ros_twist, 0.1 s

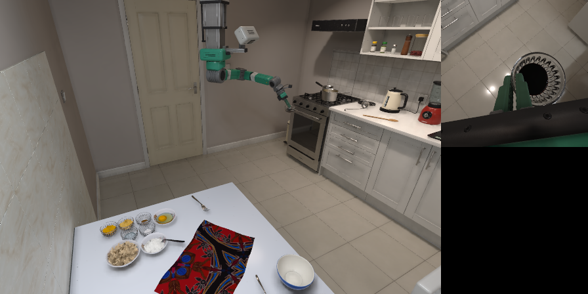R 534 238 384, 58 4 -82, 30 -94 16, 7. Base. Camera 755 -1719 958, -35 83 -44, 92 38 -1

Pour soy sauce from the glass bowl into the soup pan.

twist: {linear: {x: 0.000, y: 0.000, z: 0.000}, angular: {x: 0.00, y: 0.00, z: 0.00}}
gripper: {position: 0.000}
cmd_vel: {linear: {x: 0.146, y: 0.145}, angular: {z: 0.22}}
